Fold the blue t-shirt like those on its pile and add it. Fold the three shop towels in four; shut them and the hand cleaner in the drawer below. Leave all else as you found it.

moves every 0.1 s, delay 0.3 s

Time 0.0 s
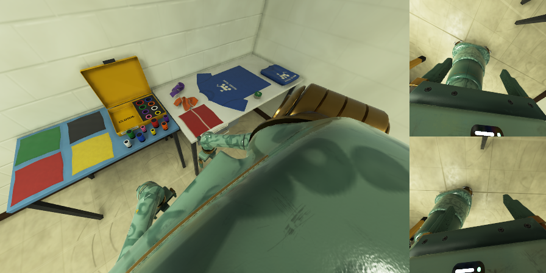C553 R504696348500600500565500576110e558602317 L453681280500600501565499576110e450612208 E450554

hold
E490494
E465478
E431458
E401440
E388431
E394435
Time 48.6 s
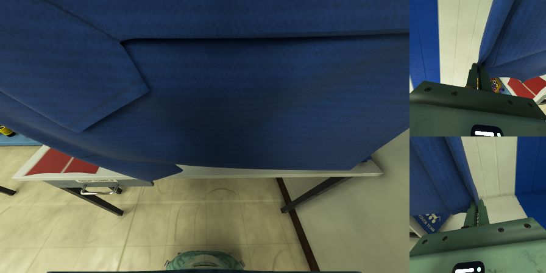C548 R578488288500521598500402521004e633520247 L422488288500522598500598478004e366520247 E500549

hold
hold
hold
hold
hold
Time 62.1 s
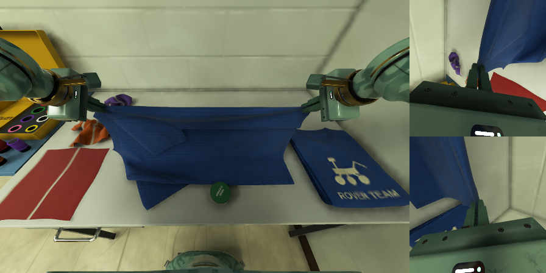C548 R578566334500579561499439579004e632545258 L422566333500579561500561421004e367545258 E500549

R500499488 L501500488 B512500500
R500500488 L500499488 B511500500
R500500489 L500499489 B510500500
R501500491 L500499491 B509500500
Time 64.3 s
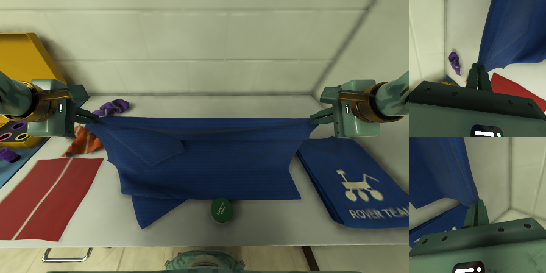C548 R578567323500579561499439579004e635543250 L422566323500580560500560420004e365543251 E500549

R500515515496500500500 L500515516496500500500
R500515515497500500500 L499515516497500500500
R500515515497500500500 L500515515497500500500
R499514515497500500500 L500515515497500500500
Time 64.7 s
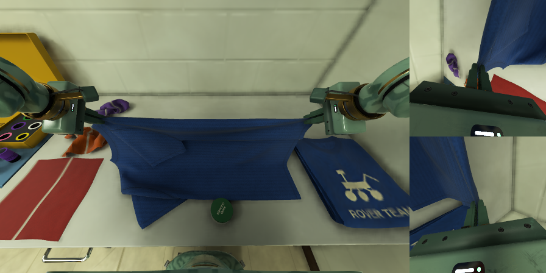C549 R578572328500582557499443582004e633546254 L422572328500582557500557418004e366545255 E500549

R500514515497501500500 L500515515496500500500
R500515516496500500500 L500515516496500500500
R500515515496500500500 L500514516497500501500
R500515515496500500500 L500514515497500501500
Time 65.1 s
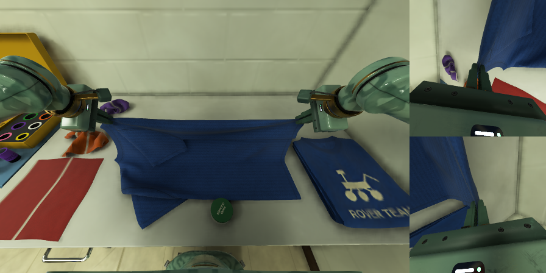C548 R578578335500585553500447585004e630549260 L422579335500585552500552415004e369549260 E500549

R500514515497500500500 L499515514497500500500
R500514515497500500500 L499515515497500500500
R500515515497500500500 L500515516496500500500
R500515515496500500500 L500515515496500500500
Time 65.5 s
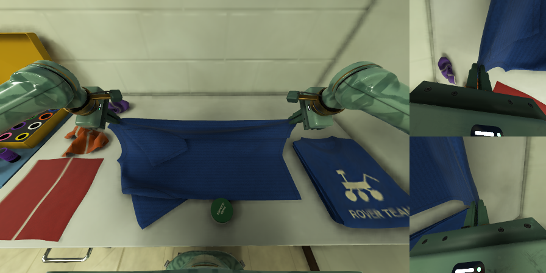C548 R578585342500588548500452588004e627552265 L422585342500588548500548412004e372552265 E500549

R500515515496500500500 L500515515497500500500
R500515515496500500500 L500515515497500500500
R500515515497500500500 L499514515496500500500
R500514515497500500500 L500515515496500500500
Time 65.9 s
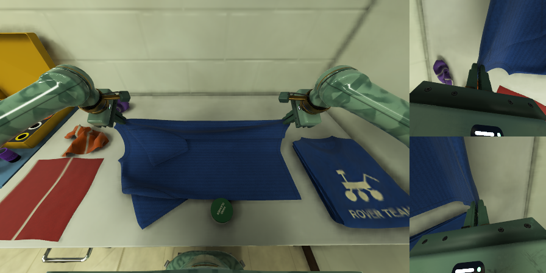C549 R578592349500590543500457590004e623556270 L422592349500590543500543410004e376556270 E500549

R500514515497501499500 L500514515497500500500
R500514515496501499500 L500515515497500500500
R500515515496500500500 L499515515497500500500
R500515515497500500500 L500515515496500500500
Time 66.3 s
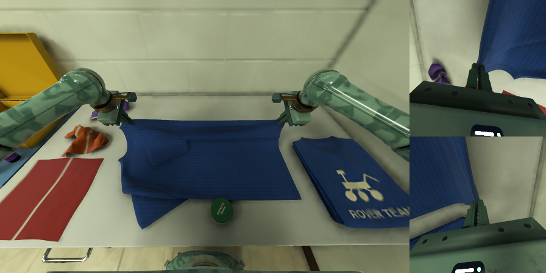C549 R577598355500593538500462593004e618559275 L423598355500593538500538407004e381559276 E500549

R500515514497500500500 L500514514496500500500
R500515514496500500500 L500515514497500501500
R500515515496500500500 L499515514497500501500
R500515515497500499500 L500516514496499500500
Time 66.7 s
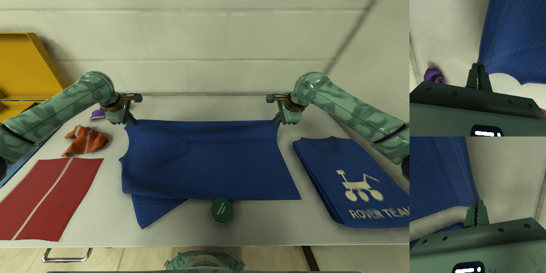C549 R577605362500594533500467594004e612561281 L422605362501595532500532405004e387561281 E500549

R500515514497500499500 L500515514496499500500
R500516514496500500500 L500515514497500500500
R501515514496500500500 L499515515497500500500
R500515514497500500500 L499515515497500500500
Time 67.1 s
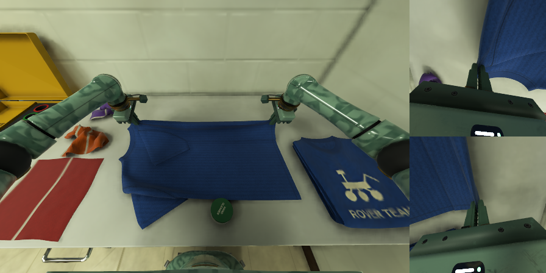C549 R577612368500596527500473596004e605563286 L423612368500596526500526404004e394563286 E500549

R500516514497500499500 L500516514497500501500
R500516513497500499500 L500516512497500501500
R500512510497500500500 L499513510497500500500
R501509507 L500509507498500500500
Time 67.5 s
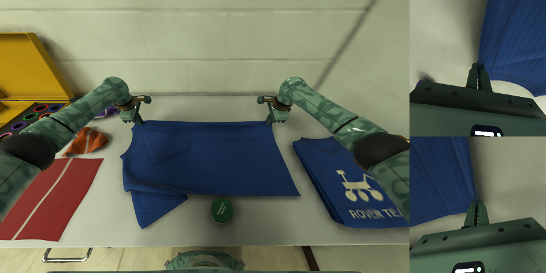C549 R577619374500598521500479598004e595564292 L422619374500598522500522402004e403564292 E500549

L500504503
R500501500500500499500
hold
hold
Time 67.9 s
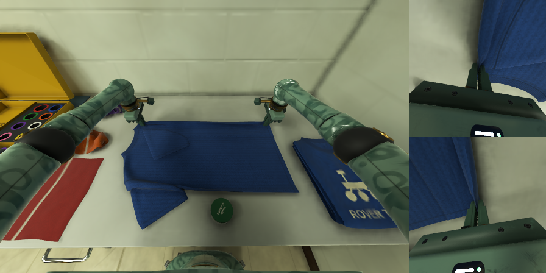C549 R577623377499598519500481598004e588563296 L423623377500598518500518402004e411563296 E500549

hold
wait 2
R500499501499500500510 L500499501500500500510
R500498503499500500524 L500499502500500500523
R500497505 L500498504
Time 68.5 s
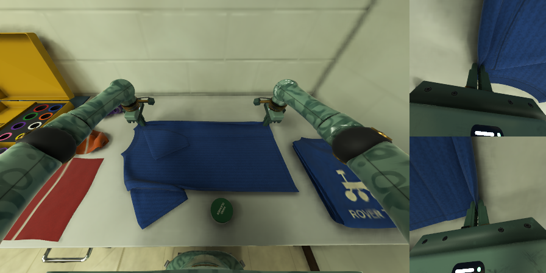C549 R577623377500598519500481598004e588563296 L422623377500598518500518402004e411563296 E500549

R500497506500500500518 L500497506500500500518
R500497507 L500496507
R500496507501500500509 L500496507500500500509
R500496505 L500497505
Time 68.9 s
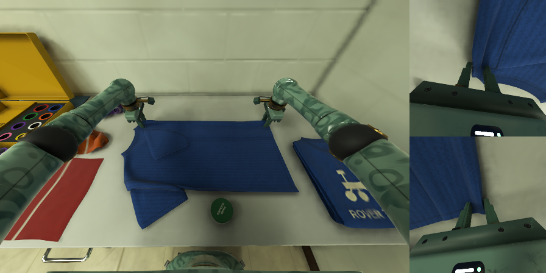C549 R578623379500598517500483598042e584561298 L422623379500598518500518402042e413562297 E500549

R501497503 L500497503
R500498502 L500499501
hold
L500499500
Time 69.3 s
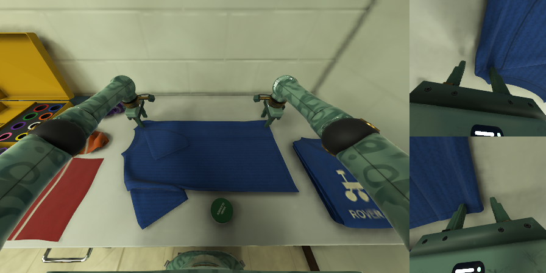C549 R578622381500598518500482598055e580559300 L422622381500598518500518402054e418560299 E500549

hold
hold
R500491498 L500490498
R500481495 L501480496
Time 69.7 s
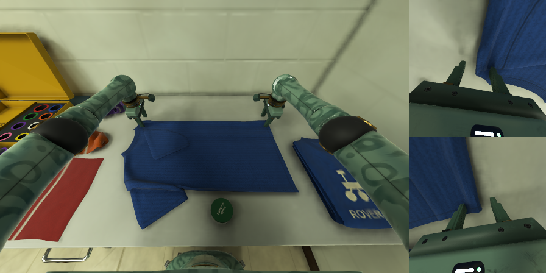C549 R578621382500598518500482598055e580559300 L422622382500598518500518402054e418559300 E500549

R501469492 L500468492
R501463487499500500500 L501462488499500500500
R500464477497500500500 L500463478497500500500
R500470467496500500500e536495485 L501470467496500500500e466494485
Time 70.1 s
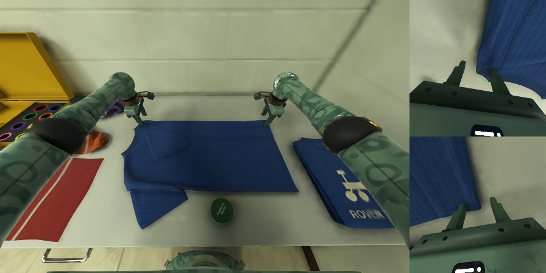C549 R578616381500598518500482598055e585559298 L422616381500598518500518402054e413559298 E500549

R500473461495501501500 L501473461495500500500
R500473459495501501500 L501474459495500499500
R500477459495500500500 L502477459495500499500
R500482459495500500500 L503482458495500500500
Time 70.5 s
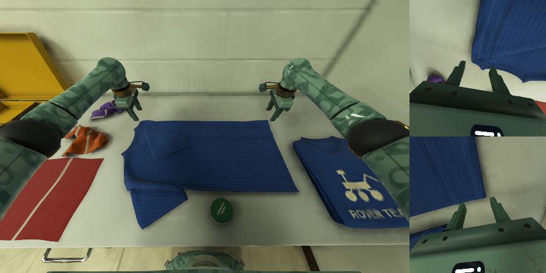C549 R578602371501599516500484599055e599556292 L423602371499599516500516401054e400556292 E500549

R500489459495500501500 L506489456495500500500
R500494458496500501500 L508494454496500499500
R500498458496500500500 L508497454496500499500
R500498457496500500500 L508498453496500499500
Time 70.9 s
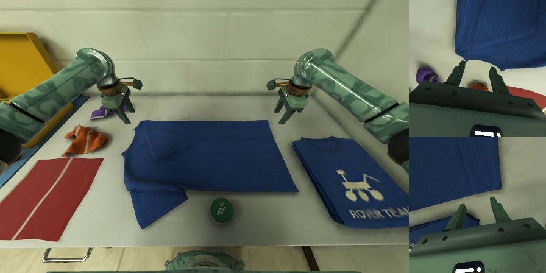C549 R578594354501599511501489599055e611553284 L424593354499599511500511401054e388553285 E500549

R500498457496500501500 L509499453496500500500
R500498457 L509498453496500500500
R500498458497500501500 L509498453
R500498457496500500500 L509498453496500499500
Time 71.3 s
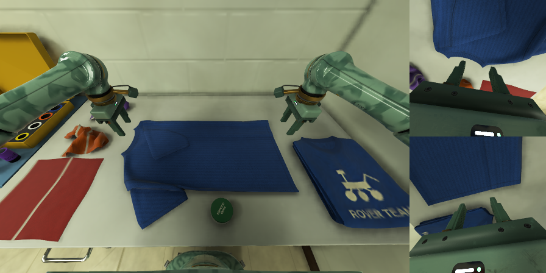C549 R578592337501600507500493600055e621551275 L427592335500600507500507400054e379551276 E500549

R500498457496500500500 L509498453496500499500
R500498459496500500500 L509498455496500499500
R500498467 L507498463
R500498476 L505498473497500500500
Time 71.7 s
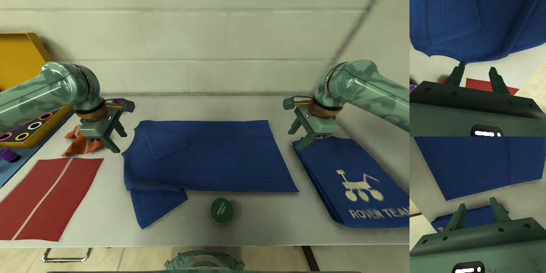C548 R578592320501600503500497600055e628548265 L430592316499600503500503400054e373548269 E500549

R500499486498500501500 L503499485
hold
L500500499
hold
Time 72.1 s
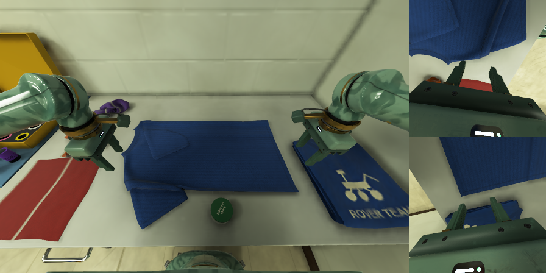C548 R578591307501600501501499600055e631546259 L433591302499600501500501400054e371546265 E500549

R499500499 L500501499
R500504498 L504504496500500501500
R500508497500500500496 L509508493500500503497
R500514496 L515514490500500505500
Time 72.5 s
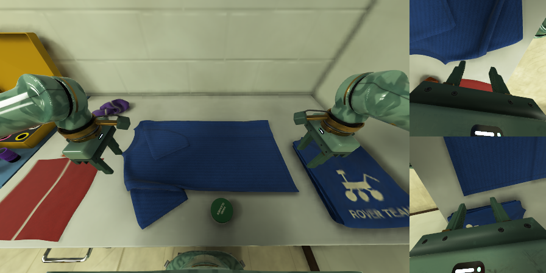C548 R578591307500600500501500600055e631546259 L433591302500600500500500400054e371546265 E500549

R500518495 L520518487500500507495
R500520494500499500500 L522520485500500507500
R500519493500499500496 L521519485500500507500
R500519493 L521519485500500507500
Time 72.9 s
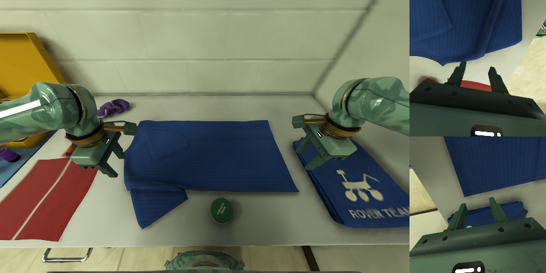C548 R578595306500600500501500600051e631548258 L437595299495600500500500400048e375548271 E500549

R500520494 L521520485500500507497
R500521494 L520520484500500506500
R499521495 L518521482500500505500
R499521496 L515521480e519518511
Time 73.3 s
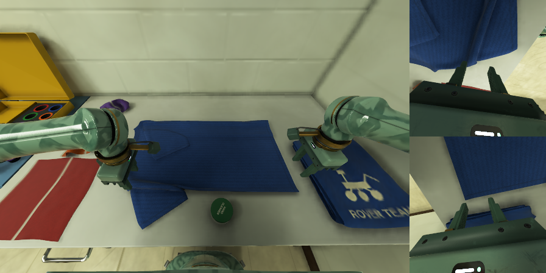C548 R578604303500600500500500600047e632551256 L446604293484599500500500400045e385551282 E500549

R499522496500500500497 L513522478
R500523496 L511523478
R500523497 L510523480
R500521498 L506520487
